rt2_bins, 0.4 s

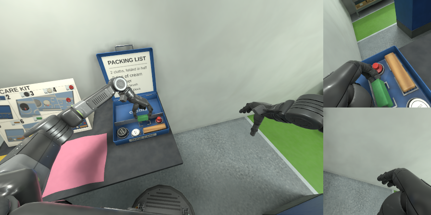R 411 -342 193, 0 0 -100, 100 0 0, 96, tips 15 -12 123, 21 106 124, 4 106 125, -13 107 122, -28 104 102. L 484 151 80, -28 0 -96, -35 93 11, 55, tips 15 -13 124, 24 -83 126, 6 -83 125, -10 -42 56, -22 -42 51. Base. Head 5 48. Camera 76 5 631, 66 6 -75, 9 -100 0

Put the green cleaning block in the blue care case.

0 128 128 128 128 128 128 0 128 128 128 128 128 128 128 128 128 128 128 128 128 128 128 129 125 125 127 131 125 148 128 128 128 128 128 128 128 128 128 128 128 128 128 128 128 128 128 128 128 128
